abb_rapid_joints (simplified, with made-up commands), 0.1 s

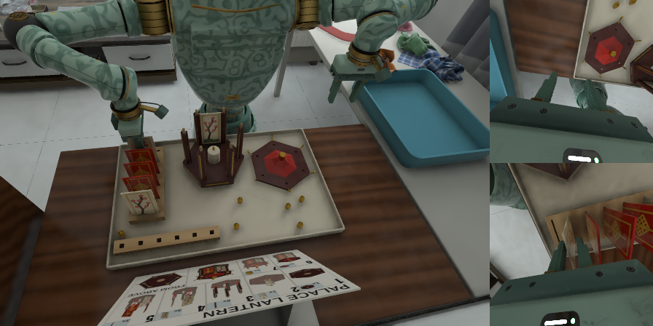R joints 113 72 -101 127 -122 105 -68, 420 -314 120, 0 1 -100, 100 -2 0, 20. L joints 139 57 -108 119 149 -113 92, 438 255 249, 0 1 -100, -9 -100 -1, 52. Torso joints 214. Base. Camera 954 -164 721, -57 17 -80, 20 98 7
T_ROB_R: MoveAbsJ [112.9,72.5,-100.8,126.6,-121.6,104.5,-68.1], v10, fine, tool0;
T_ROB_R: g_MoveTo 20.3;
T_ROB_L: MoveAbsJ [139.4,56.9,-107.7,119.2,149.0,-112.7,91.6], v10, fine, tool0;
T_ROB_L: g_MoveTo 52.3;
Set_torso [214.4];
Set_base [0.0,0.0,0.0];

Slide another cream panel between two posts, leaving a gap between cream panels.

T_ROB_R: MoveAbsJ [112.2,72.6,-100.9,126.8,-122.0,103.7,-67.6], v40, fine, tool0;
Set_base [0.0,0.1,0.0];
